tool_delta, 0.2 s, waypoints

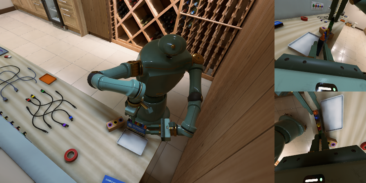R 14 672 433, 0 100 -1, -45 -1 -89, 9. L 90 742 399, -96 25 10, 10 0 99, 20. Camera 1658, 3 74 67, 100 -4 0

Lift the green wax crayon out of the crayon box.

R500500497500500500499 L500500500500500500499
